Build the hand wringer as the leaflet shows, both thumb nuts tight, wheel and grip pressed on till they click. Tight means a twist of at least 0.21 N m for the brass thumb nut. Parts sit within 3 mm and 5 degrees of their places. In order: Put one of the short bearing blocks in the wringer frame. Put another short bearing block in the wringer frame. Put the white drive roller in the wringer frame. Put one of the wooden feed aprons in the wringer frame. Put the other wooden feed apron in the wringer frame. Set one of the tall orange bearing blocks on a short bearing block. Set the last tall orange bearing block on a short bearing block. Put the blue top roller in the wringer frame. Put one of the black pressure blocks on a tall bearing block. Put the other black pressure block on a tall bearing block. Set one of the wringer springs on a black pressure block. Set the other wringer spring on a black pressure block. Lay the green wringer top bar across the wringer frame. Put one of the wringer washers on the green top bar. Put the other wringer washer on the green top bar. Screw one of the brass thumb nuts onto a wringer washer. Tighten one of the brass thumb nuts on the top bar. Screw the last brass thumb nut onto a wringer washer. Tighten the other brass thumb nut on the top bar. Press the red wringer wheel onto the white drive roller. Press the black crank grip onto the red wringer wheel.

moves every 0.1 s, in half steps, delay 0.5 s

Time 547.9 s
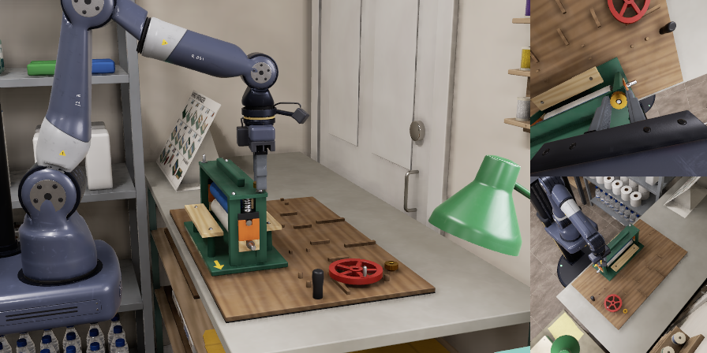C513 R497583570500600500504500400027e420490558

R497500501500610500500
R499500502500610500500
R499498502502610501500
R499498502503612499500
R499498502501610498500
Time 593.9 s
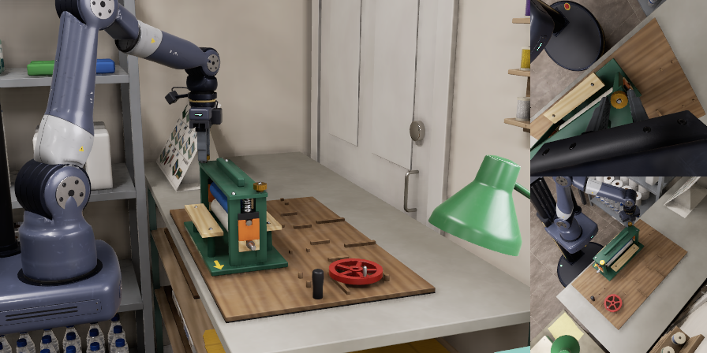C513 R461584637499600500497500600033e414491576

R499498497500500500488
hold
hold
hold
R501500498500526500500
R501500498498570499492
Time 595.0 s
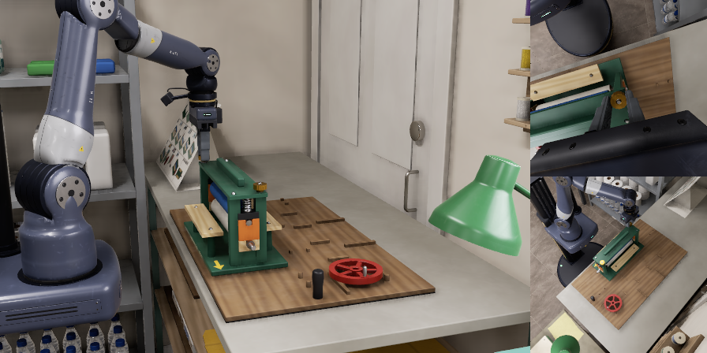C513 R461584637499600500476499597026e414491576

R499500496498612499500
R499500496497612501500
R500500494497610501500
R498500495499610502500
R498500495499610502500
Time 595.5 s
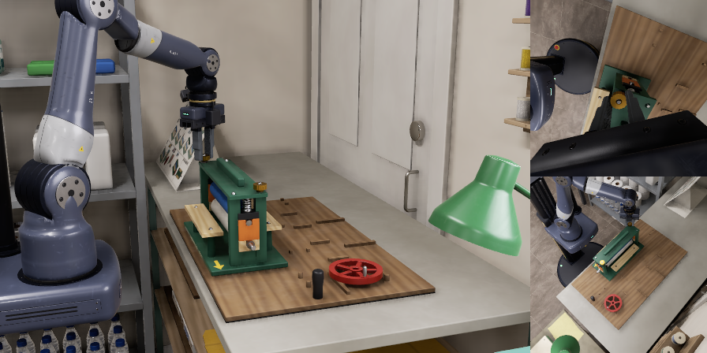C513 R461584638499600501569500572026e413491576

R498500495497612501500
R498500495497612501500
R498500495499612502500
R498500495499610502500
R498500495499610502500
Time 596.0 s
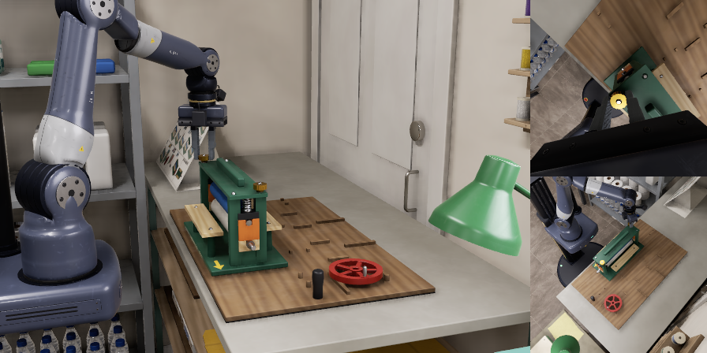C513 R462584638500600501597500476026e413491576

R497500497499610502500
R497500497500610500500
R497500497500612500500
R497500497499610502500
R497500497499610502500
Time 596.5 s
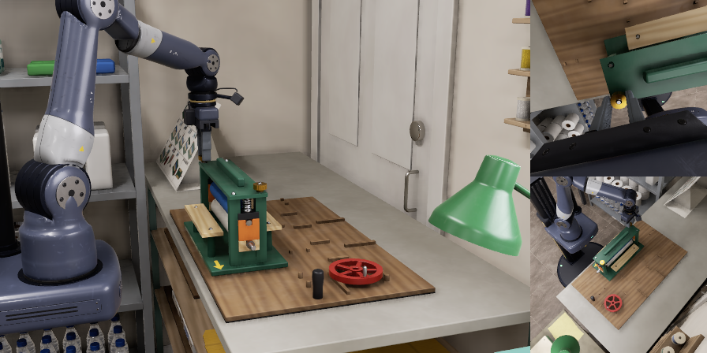C513 R462584637500600500526500403026e414491576

R497500497497612501500
R497500497497612501500
R499500497499610502500
R499500497500612500500
R499500497500586500500
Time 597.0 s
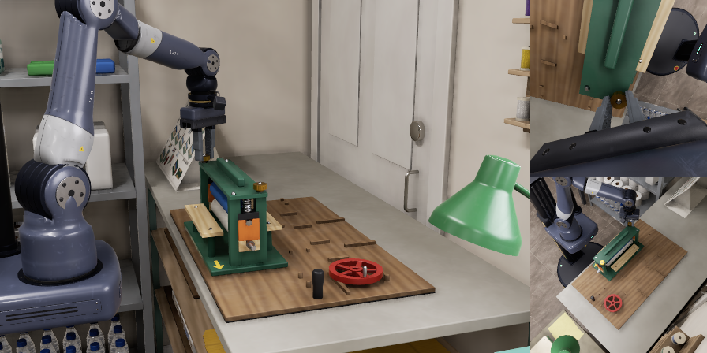C513 R462584637499600500429500430026e413491576

R499500497499540502500
hold
hold
R499500497500500500510
R499500497500500500507
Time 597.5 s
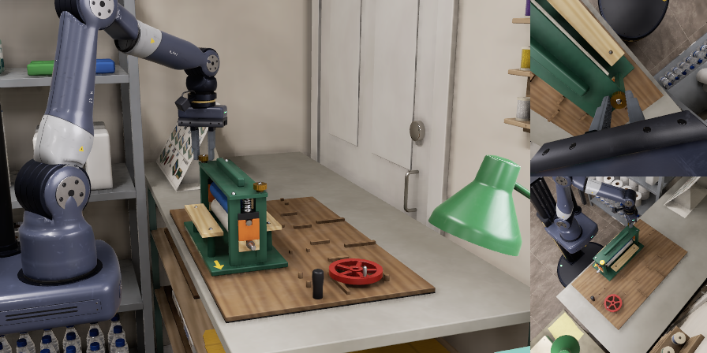C513 R462584637499600500404499528026e413491576

hold
hold
R501498498500492500500
R501498498500452500500
R501498498500410500500
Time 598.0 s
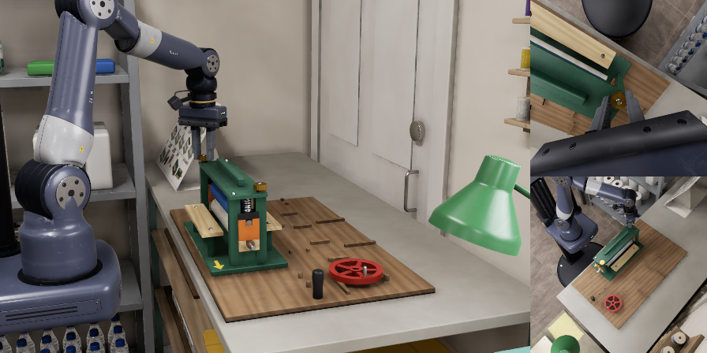C513 R461584637499600500411499545029e413491576

R499498497502390501500
R498500499502390501500
R501500498502388501500
R501498498500386500500
R499498497500388500500
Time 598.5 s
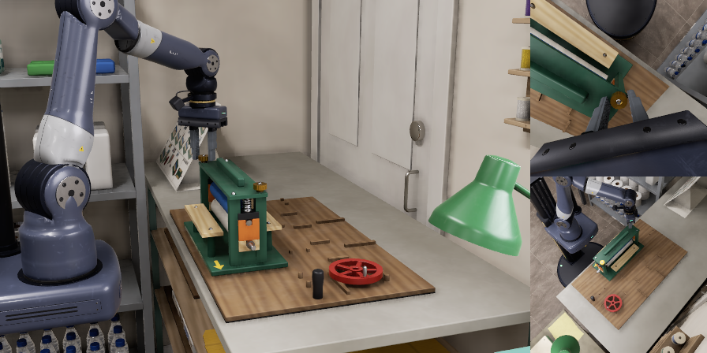C513 R461584637499600500405499531033e414491576

R499500497502388501500
R501500498502388501500
R501498498502390501500
R499498497500390500500
R499498497500390500500
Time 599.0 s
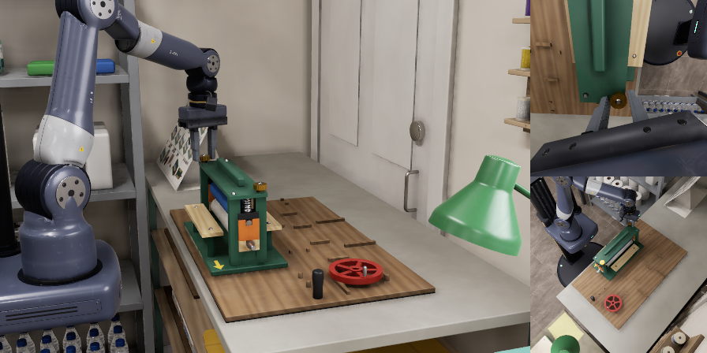C513 R462584637499600500427499432033e414491576

R499500497502388501500
R501500498502388501500
R501498498501388498500
R501498498501386498500
R499500497502388501500
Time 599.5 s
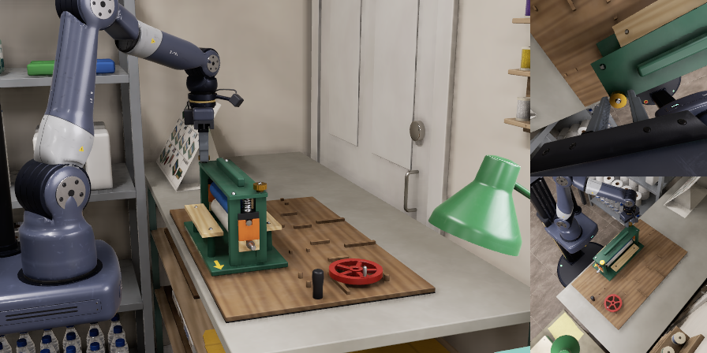C513 R461584637499600500525500403033e414491576

R499500497502388501500
R499498497500390500500
R501498498500386500500
R501500498500386500500
R501500498500396500488
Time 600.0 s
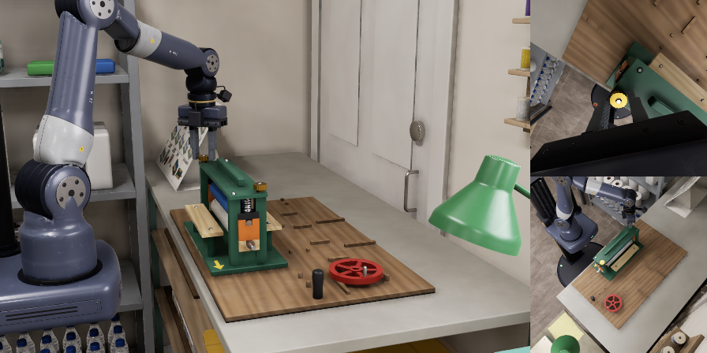C513 R461584637500600500597500475033e413491576

R499498497500434500500
hold
hold
R497498497502508501500
R499498497500548500500
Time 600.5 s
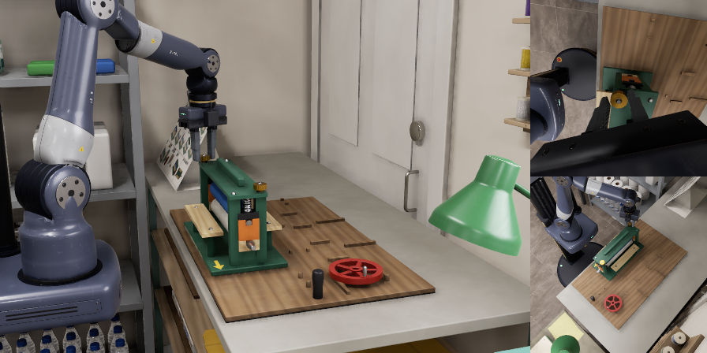C513 R462584637499600500568501573033e414491576

R499498497500590500490
R499498497500608500500
R499498497500610500500
R499498497500608500500
R499498497498608499500
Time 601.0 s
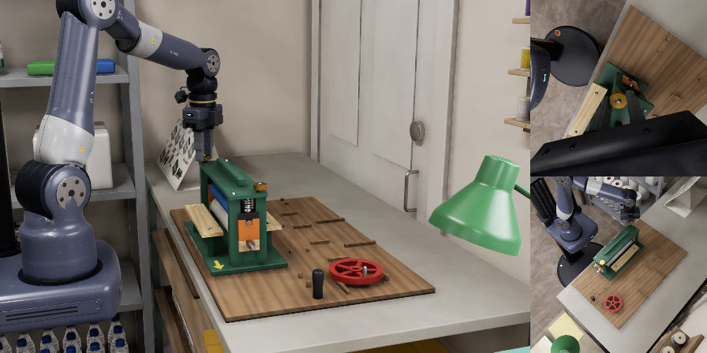C513 R462584637499600500546500589027e414491576

R499498497498610499500
R499498497500612500500
R499498497500610500500
R499498497500608500500
R499498497500612500500
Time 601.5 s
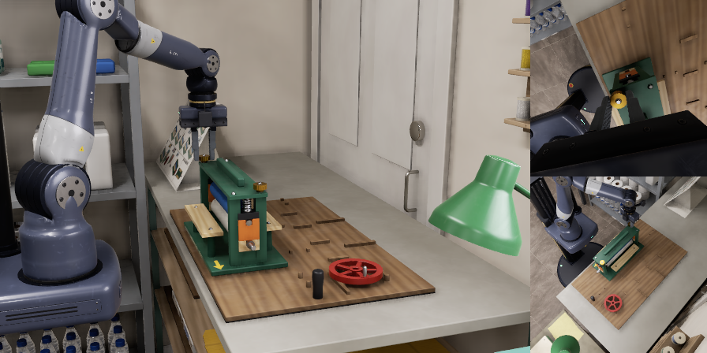C513 R462584637499600500599501513027e414491576

R499498497500610500500
R499498497500612500500
R499498497500610500500
R499498496500610500500
R499500496499614502500
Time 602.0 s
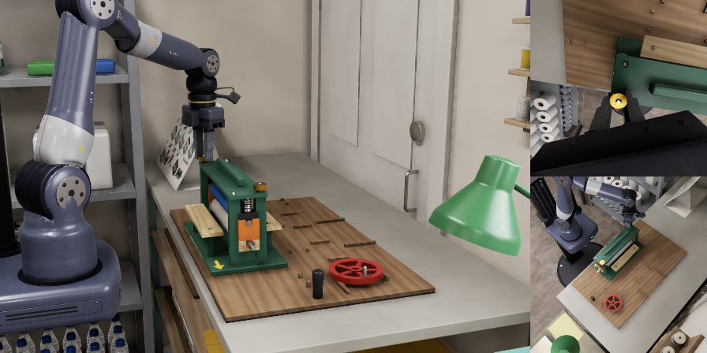C513 R462584637499600500561500421027e414491576

R501500496499612502500
R499500496498604499490
R499498496498566499490
R499498497500524500490
hold
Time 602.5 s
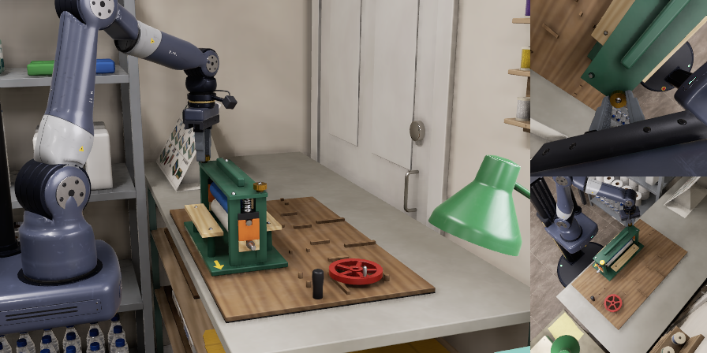C513 R461584637500600500462500407027e413491576

hold
hold
hold
hold
hold
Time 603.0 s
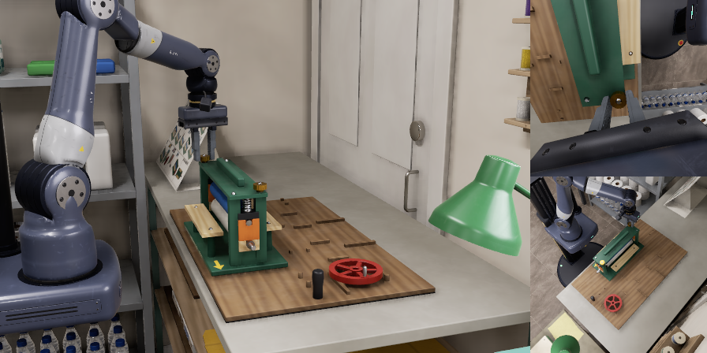C513 R462584637499600500411500454026e414491576

R497498497
hold
hold
R497498497499520502500
R497498497499536502500
R498498495500528500500
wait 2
R498498495497502501510
R498498495497502501507
R499498497
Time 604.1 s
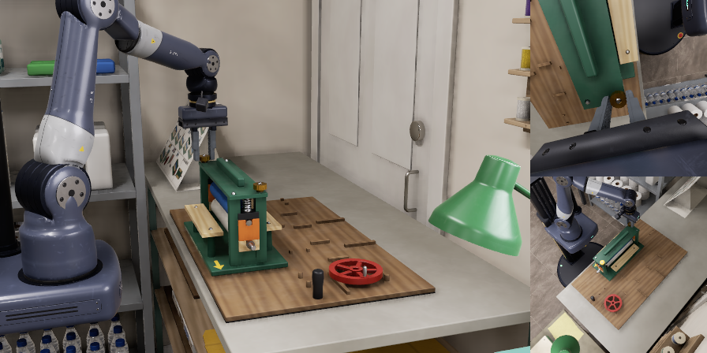C513 R462584637499600500405499468027e413491576

hold
R501496498502500501540
R499480497502500501540
R502464494500496500540
R518458479494476498540
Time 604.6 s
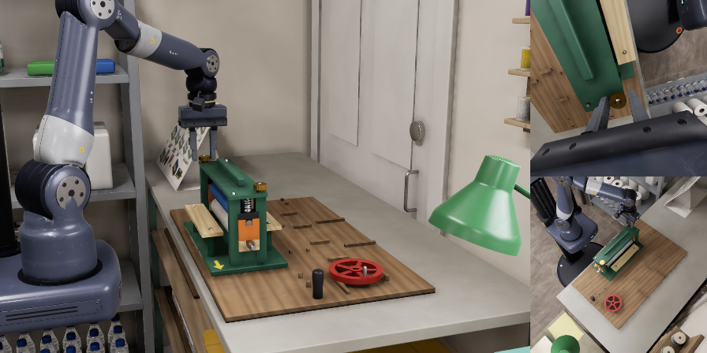C513 R461584637499600500404499471034e414491576

R538458460488454498540
R555474443483432500540
R569492433478418501539
R575504427477414505500
R577510422474410508500
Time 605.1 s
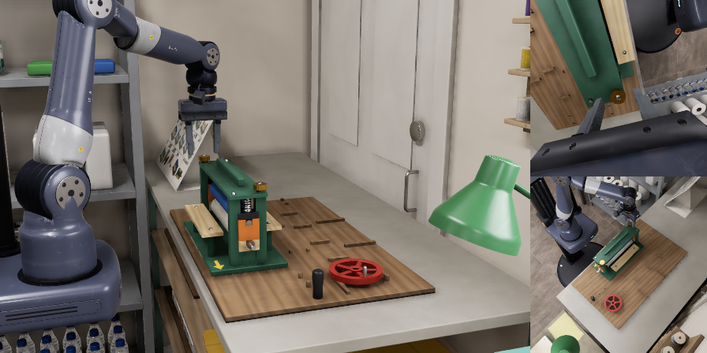C513 R462579636499600499406499467057e413490575

R580516418473410511500
R580520418474414514500
R580524418472414518500
R580528420471416521500
R582532421470418523500
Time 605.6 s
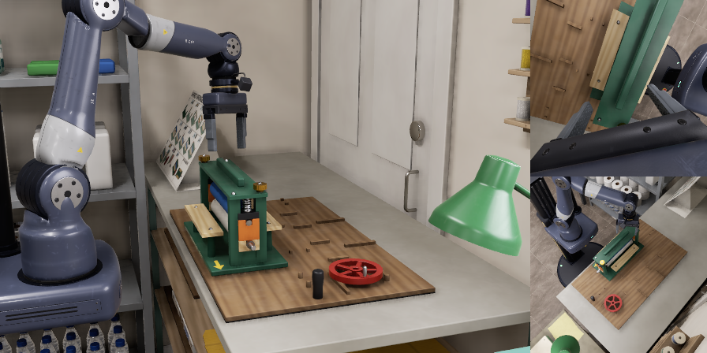C513 R480575620504598482450487414102e417491574

R579534422470422525500
R580536420468424529500
R580540420468426531500
R578544424469428533500
R575546427468430535500
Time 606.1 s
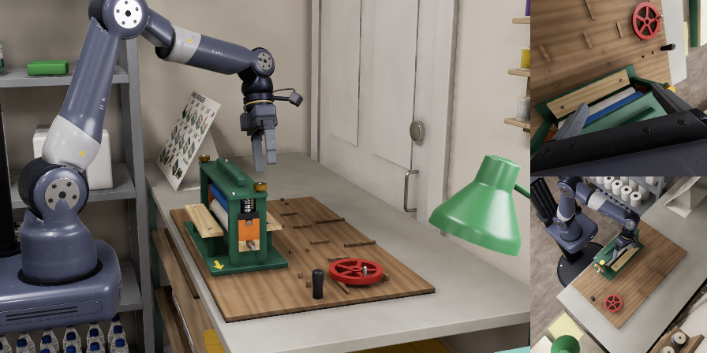C513 R502582598510593463531462413109e429495576

R573552428467434537500
R569556431467438537500
R565564436469442538500
R559570443472450537500
R545568457480466525500
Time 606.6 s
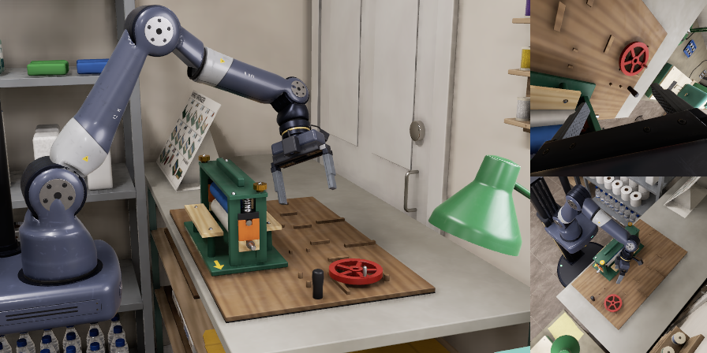C513 R524593577516583447588464469109e444504577

R529558472490484511500
R511532487497494501500
R501510496
hold
hold
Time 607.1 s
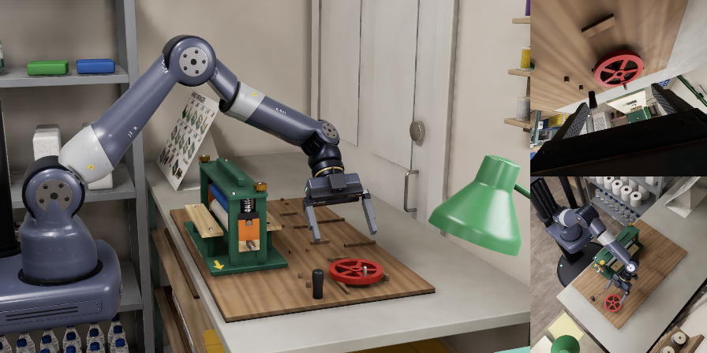C513 R542610560519573434597498526109e462518576

hold
hold
hold
R499500502
hold
hold
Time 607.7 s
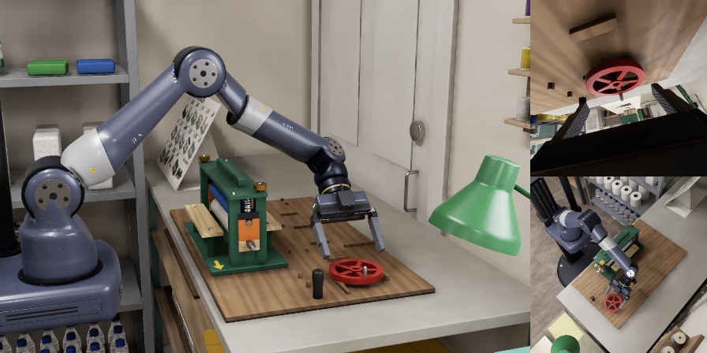C513 R544616558521571433595500530109e466524576

R497498497
hold
R499508496
R500522494500502500500
R500532489
R500534487
R500530489
R500520494
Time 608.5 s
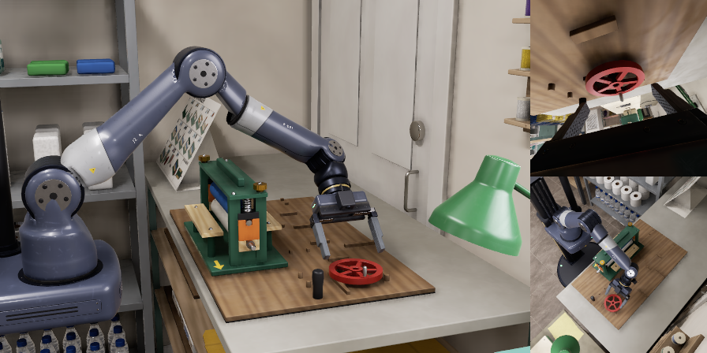C513 R544616558521571433595500530109e466524576

R499510496
hold
hold
R498498499500500500490
hold
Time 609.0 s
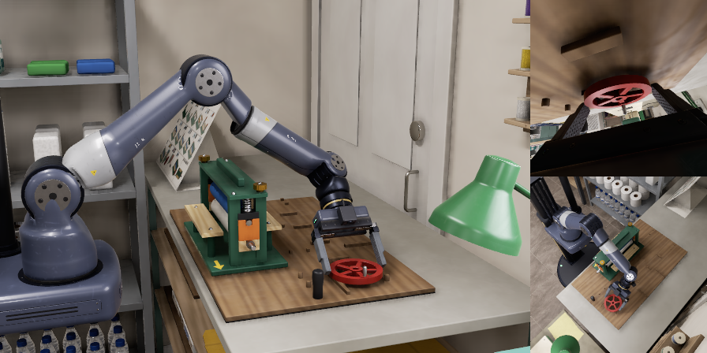C513 R545625555520571433596501530109e470529576

hold
hold
hold
R498498499500500500490
hold
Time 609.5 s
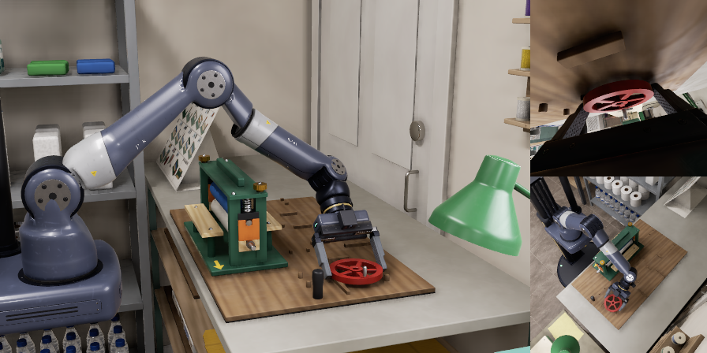C513 R545626555520571433596501530108e470529576

hold
R498476499
R496452499
R492436497506500500500
R485434495514500503500
R468440488531500509500
R450456484548500515500
R440468483556500516500
R435480485557500518500
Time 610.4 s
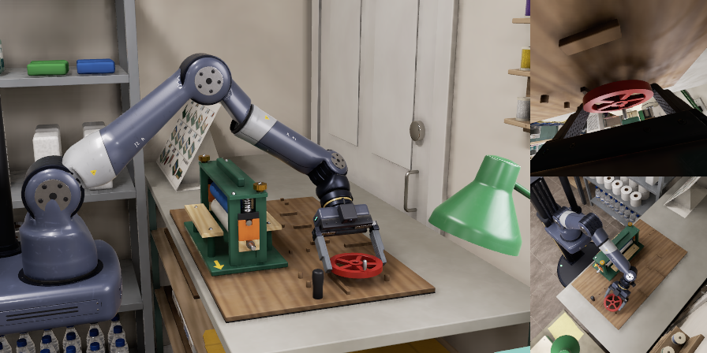C513 R545621555520571433596501530107e468526575

R431486486559500519500
R431490486560502517500
R431494486560502517500
R430498488557500518500
R431500490558498517500
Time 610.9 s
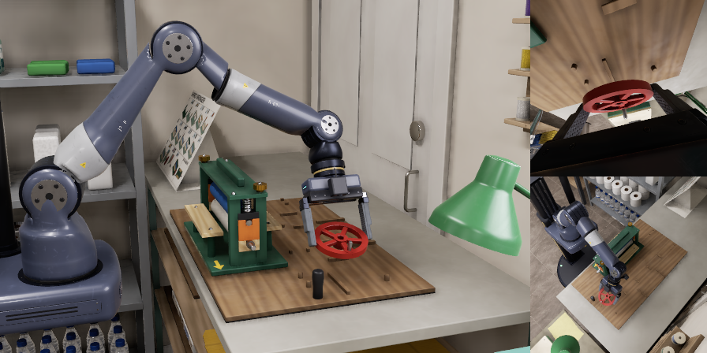C513 R535608552512591460596500530107e456510564

R432504493558500517500
R431510496560500517500
R434516500558500517500
R442528509550500516500
R451536518540500512500
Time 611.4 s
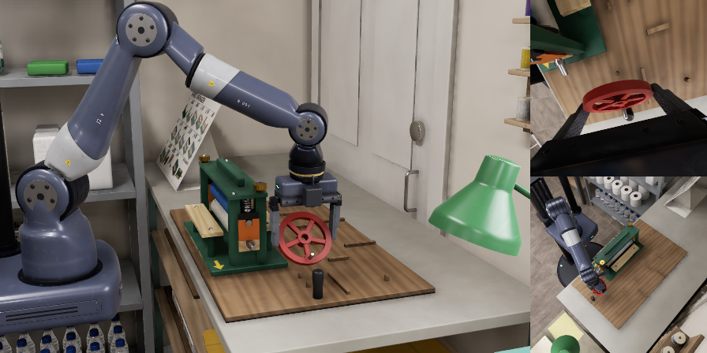C513 R516605548496599514596500529107e447502548

R468526525523500508500
R483510524
R492502516
hold
hold
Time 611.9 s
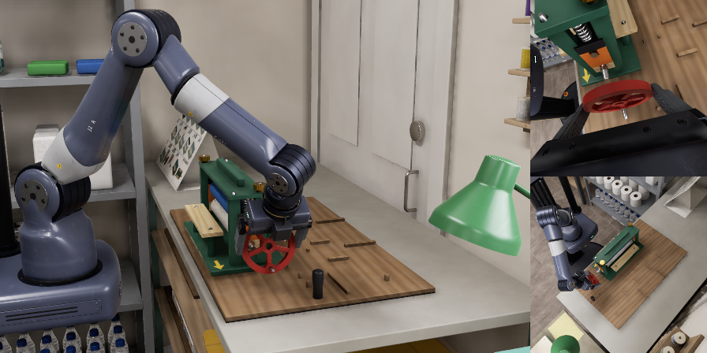C513 R499609548482577561596500528107e450507534

hold
R497498503
R495498507
R494498511
R496498511
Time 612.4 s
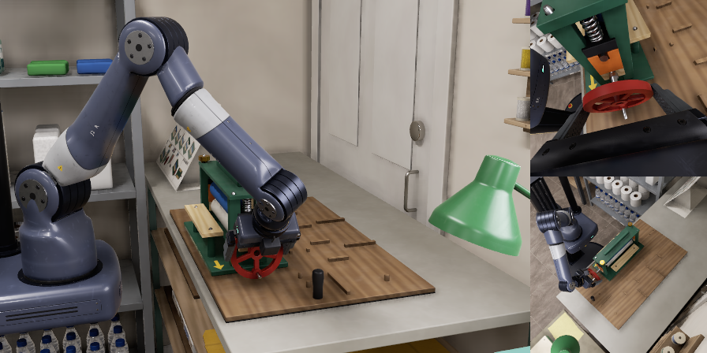C513 R495613553479570568596501528107e452509533

R497498509
R495498509
R493498512
R495498513
R497498509500498500500
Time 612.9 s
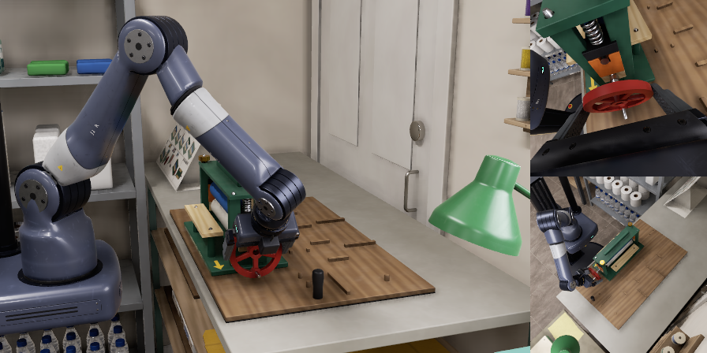C513 R494613555480571568596501528107e452509534

hold
R498498499
hold
hold
R496498505
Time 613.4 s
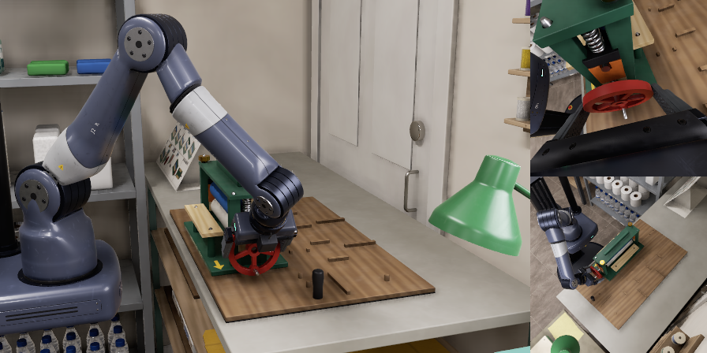C513 R493613558479571568596501529107e452508535

R493498512
R495498515
R496498511
R496498511
R493498512
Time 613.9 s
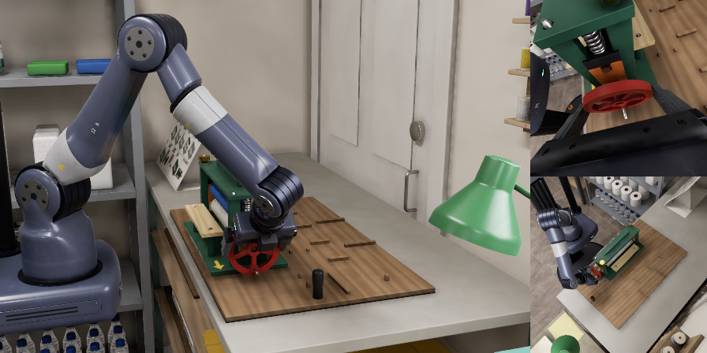C513 R493613558479571568596501529107e452508536

R493498512
hold
hold
R495498507
R497498501
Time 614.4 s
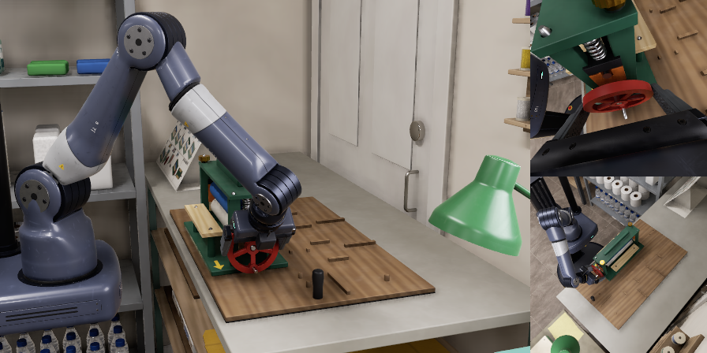C513 R492613560480571567596501529107e451507537

R499498496
R501498492
hold
hold
R499500496500500500510
hold
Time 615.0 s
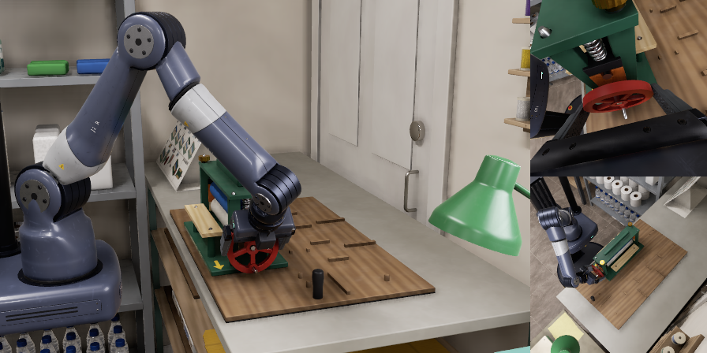C513 R492613560479571567596501529107e451507537

R500496494
R504482482
R509468469500500500460
R512460460492500504460
R518462456482502508460
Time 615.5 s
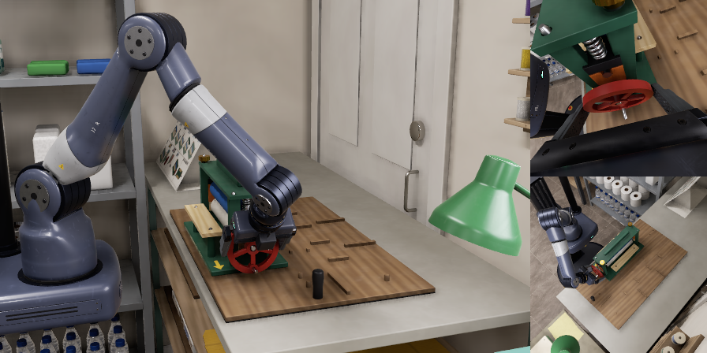C513 R493613559479571568596501529110e451507536

R522476461464508517460
R526490469447512523460
R528498476441514523460
R530502477437516522467
R531506479436516517500
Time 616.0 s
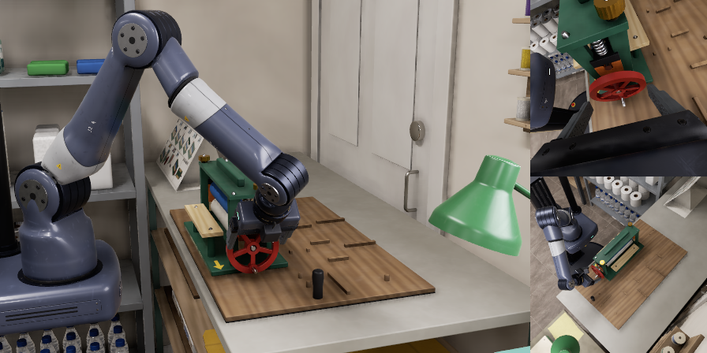C513 R495606552478573565596504528092e449506535

R533506480434518512500
R533506480436518507500
R533506480437518505500
R537506481434518500500
R538508482434516495500
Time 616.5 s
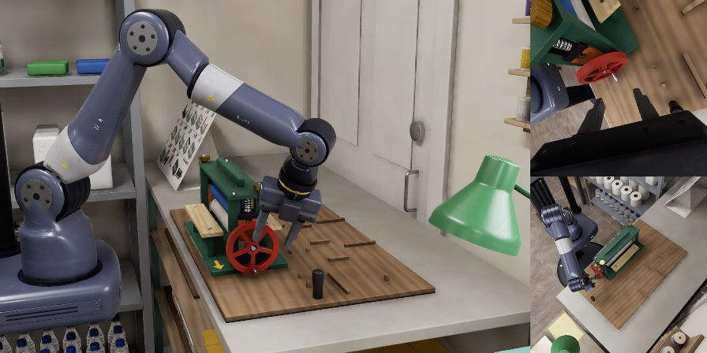C513 R504605543466592520594534503043e452507544

R540510483433516491500
R541510481436514488500
R542512483449510488500
R539514486463506491500
R522510491481502495500
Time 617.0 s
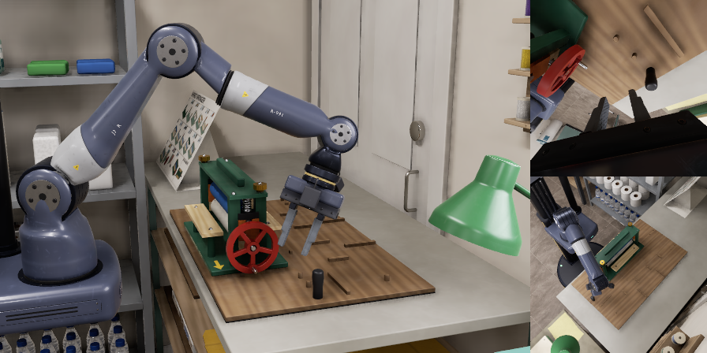C513 R513607538463589474591529470037e459512552

hold
hold
hold
R495514496
R493530491
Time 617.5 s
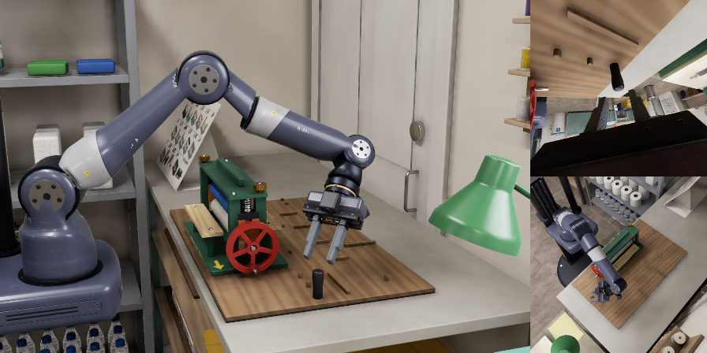C513 R525610534466571439588502453037e470525562

R491536488
R493534491
R494524494
R496516494
R497506497
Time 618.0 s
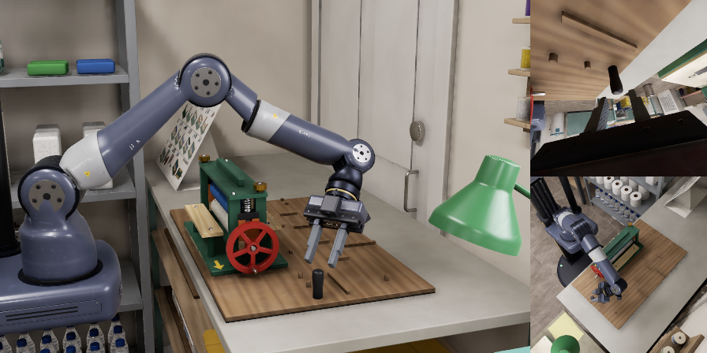C513 R525613534467571438589501454037e471527562

hold
R498498499500500500477
hold
hold
hold
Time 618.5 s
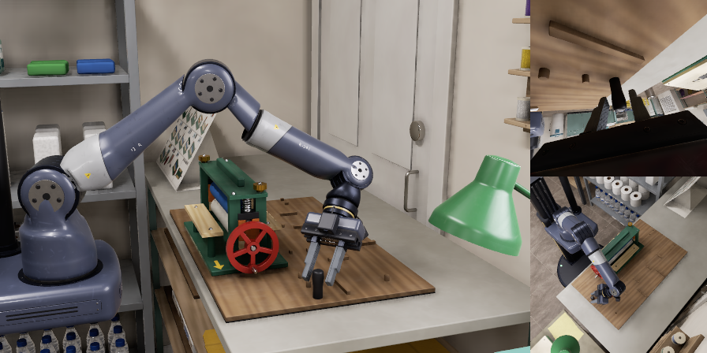C513 R523620532467571438589501454037e473529561

hold
hold
hold
R498498499500500500490
hold
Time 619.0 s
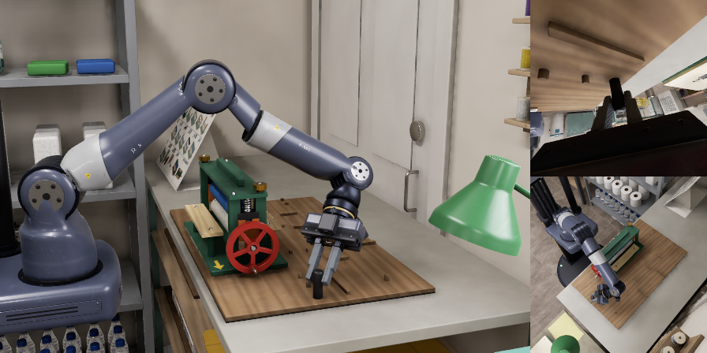C513 R524620532467571438589501454021e473530561

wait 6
R498476499
R496456499503500499500
R488456498518498504500
R480466497535494510500
R472486494551490512500
R467506497564486510500
R463518497569484508500
R463520497569482504500
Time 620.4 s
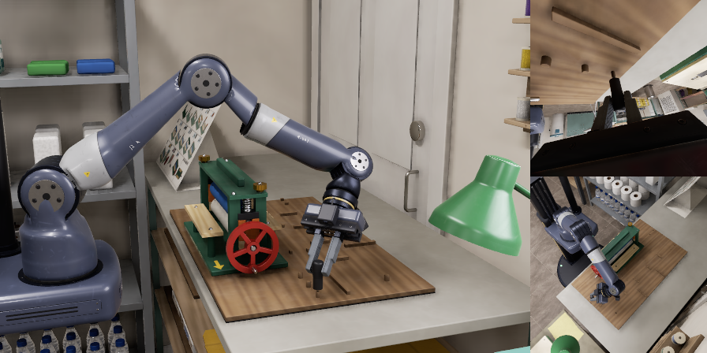C513 R523614532467572440589502454021e472527561

R463522497568482499500
R462522499568482495500
R463522502567480490500
R463522504569480486500
R462522505566482481500
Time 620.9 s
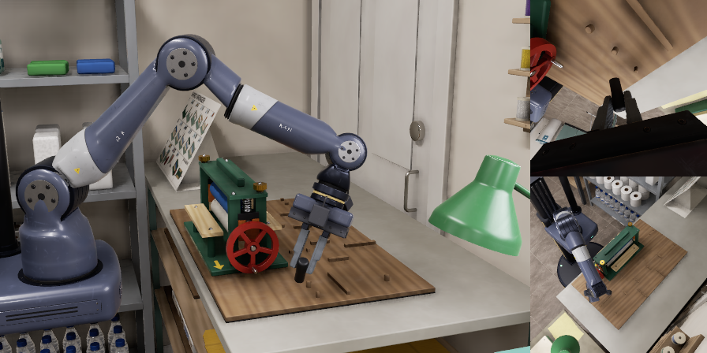C513 R515614531464591480592531475021e464517550

R463522508566484477500
R464518517563486474500
R467514526554488475500
R476506532531492484500
R485502531
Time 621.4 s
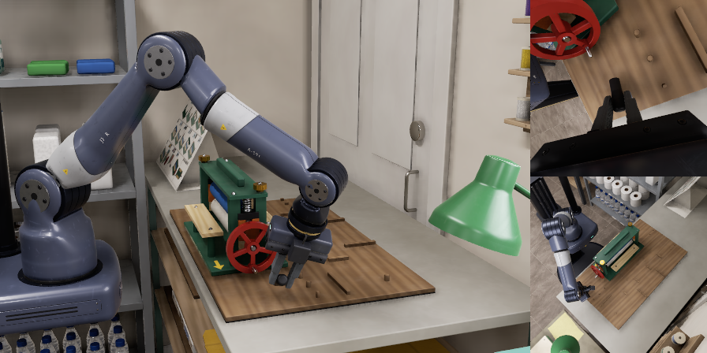C513 R504621531471587539596525515021e459516531

R491500518
hold
hold
hold
R501498509
